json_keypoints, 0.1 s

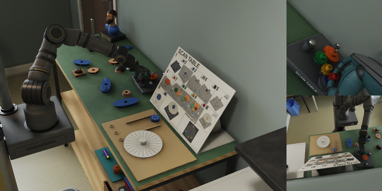R 594 82 44, 4 -1 -100, 99 -10 4, 6, tips 15 26 90, 15 51 91, 5 38 52. Base. Camera -102 -1350 1037, 36 75 -56, 90 -44 0
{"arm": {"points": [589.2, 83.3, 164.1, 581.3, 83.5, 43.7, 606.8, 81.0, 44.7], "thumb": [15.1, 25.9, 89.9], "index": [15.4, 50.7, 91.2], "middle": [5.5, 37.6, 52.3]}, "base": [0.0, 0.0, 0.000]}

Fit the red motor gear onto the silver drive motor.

{"arm": {"points": [588.7, 83.2, 156.7, 583.5, 83.2, 36.4, 603.4, 81.2, 37.2], "thumb": [15.1, 30.9, 87.9], "index": [16.2, 45.8, 88.7], "middle": [5.4, 37.7, 52.2]}, "base": [-0.1, -0.1, 0.000]}
